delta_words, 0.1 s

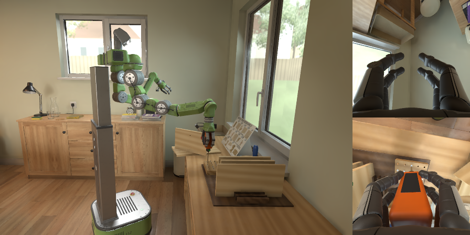R 214 440 1271, 1 100 -1, -17 1 99, 30, tips 18 -22 145, 18 23 146, -18 26 146, -18 -24 145. L -83 174 2163, 57 64 51, -66 0 75, 30, tips 19 23 147, 18 -23 146, -18 -23 146, -18 23 146. Base. Camera 1362, 0 20 98, 100 -1 0

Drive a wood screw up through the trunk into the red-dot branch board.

R down 1 close 15t499533484i501451469m501448466r501551466 L right 0 open 1t500499500i500500501m500500500r500500500
